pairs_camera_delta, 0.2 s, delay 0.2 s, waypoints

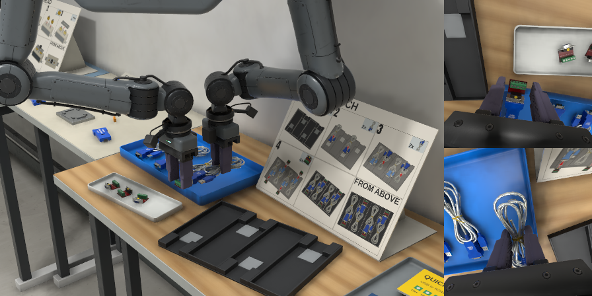R -1 45 1634, 2 91 41, 60 32 -73, 24. L -102 76 1557, 2 91 41, -63 -31 71, 43. Base. Camera 1645, -3 -91 -42

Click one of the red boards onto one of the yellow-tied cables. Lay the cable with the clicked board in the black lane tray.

R: rotation rx=+0.4 ry=+0.3 rz=+0.2 grip=-24 | L: position x=-10 y=+2 z=-4 rotation rx=+0.2 ry=-0.2 rz=-0.4 grip=+1 | base forward=+0 left=+0 turn_left=+0.0
